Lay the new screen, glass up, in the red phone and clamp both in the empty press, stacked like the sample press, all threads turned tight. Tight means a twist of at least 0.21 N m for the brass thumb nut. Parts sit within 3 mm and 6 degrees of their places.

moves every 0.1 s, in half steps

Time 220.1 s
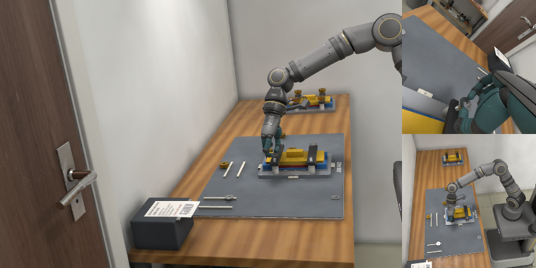C518 R534622564500600500442500419010t514523591i515554592m505538553e620550577

hold
R501502502
R503506501
R503510501
R501514502
R500514500
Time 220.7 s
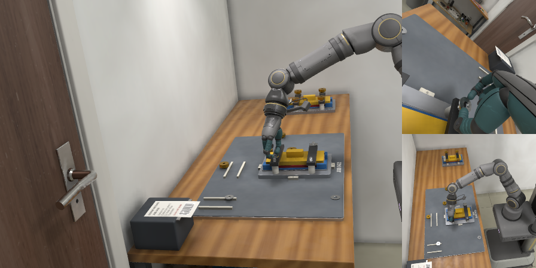C518 R535624564500600500442500419010t514523591i515554592m505538553e620550578

hold
R500508500
R502504504
R501504502
hold
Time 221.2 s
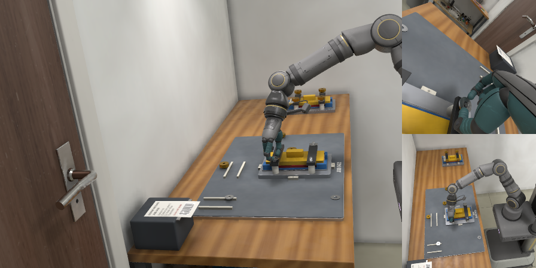C518 R535625564500600500442500419010t514523591i515554592m505538553e620551578

R500504500
R500506500
hold
hold
hold
hold
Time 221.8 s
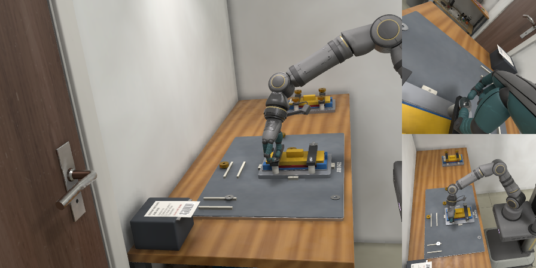C518 R535626564500600500442500419010t514523591i515554592m505538553e620551578

R500502500t500503499i501496499
R500506500t501500500i500499500
Rt500499500i500501500
Rt500498500i500502500
Rt499497500i499503500
